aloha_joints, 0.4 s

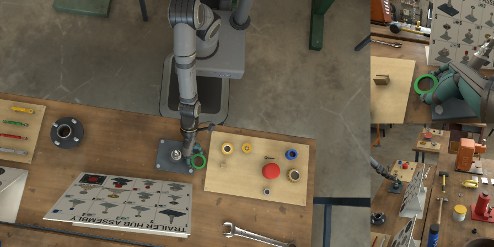R joints 36 23 34 124 9 -12 22, 541 16 12, 29 46 -84, 86 -51 2, 31, tips 13 13 104, 14 76 105, 5 37 54. Torso joints 503. Base. Camera 685 -26 1172, -23 -1 -97, -8 100 1
[0.626, 0.408, 0.589, 2.163, 0.152, -0.208, 0.387, 0.39, 0.013, 0.013, 0.104, 0.014, 0.076, 0.105, 0.005, 0.037, 0.054, 0.503, 0.000, 0.000, 0.000]

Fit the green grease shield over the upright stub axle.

[0.477, 0.195, 0.441, 2.150, 0.288, -0.020, 0.417, 0.22, 0.014, 0.027, 0.102, 0.014, 0.054, 0.103, 0.005, 0.038, 0.053, 0.503, 0.000, 0.000, 0.000]
